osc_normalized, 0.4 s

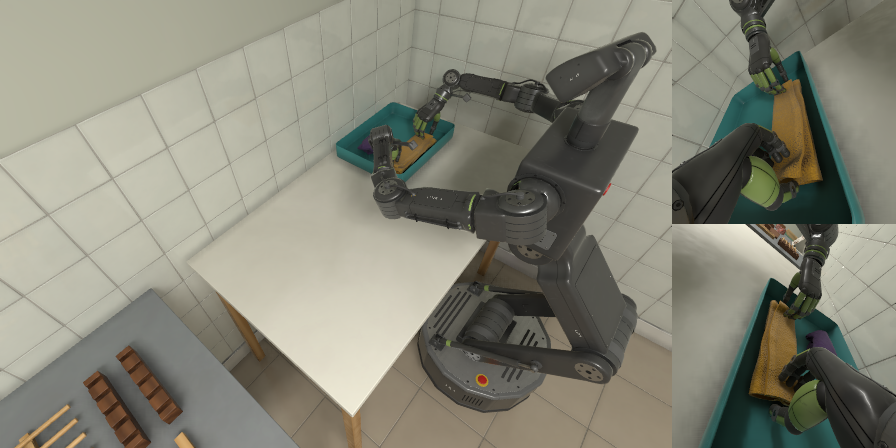R 562 -312 833, 1 4 -100, 28 96 4, 35, tips 15 22 124, 21 72 125, 4 72 125, -12 68 121, -28 71 110. L 561 -75 834, 0 -4 -100, -31 95 -4, 35, tips 15 -22 124, 21 -72 125, 4 -72 125, -13 -70 121, -28 -71 110. Base. Camera -33 850 1722, 47 -47 -75, -75 -66 -6

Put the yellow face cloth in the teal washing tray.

[-0.022, -0.075, 0.177, 0.000, 0.000, 0.000, 0.30, 0.000, 0.006, -0.001, 0.004, -0.009, -0.001, 0.000, 0.000, 0.000, 0.000, 0.000, 0.000, -0.003, 0.007, -0.005, -0.023, 0.078, 0.175, 0.000, 0.000, 0.000, 0.31, -0.002, -0.006, -0.002, 0.000, 0.012, 0.001, 0.000, 0.000, 0.000, 0.000, 0.000, 0.000, 0.000, 0.000, 0.000, 0.000, 0.000, 0.000]
